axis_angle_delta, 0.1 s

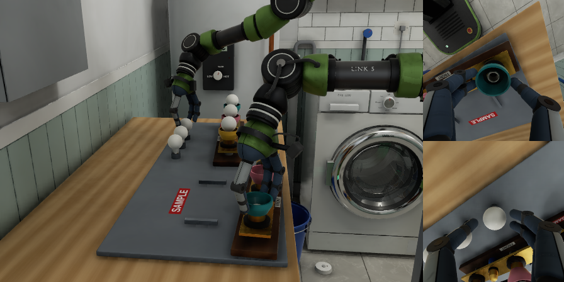R 632 -343 81, 0 0 -100, -47 -89 0, 54, tips 0 -36 145, 12 36 146, -12 36 147. L 384 248 104, 0 -1 -100, 57 82 -1, 56, tips 0 37 145, 12 -36 147, -12 -36 147. Base. Camera 373 971 470, 12 -94 -33, -99 -13 -1

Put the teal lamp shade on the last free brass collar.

right position: 0.0 0.0 -1.0; rotation: 0.16 -0.65 -0.74 0.6; gripper: 5.4; thumb: 0.0 -0.1 0.0; index: 0.0 0.0 0.1; middle: 0.0 0.1 0.0
left position: 0.0 0.0 0.0; gripper: 6.6; thumb: 0.0 0.6 0.0; index: 0.0 -0.6 0.0; middle: 0.0 -0.6 0.0
base: 0.0 0.0 0.0
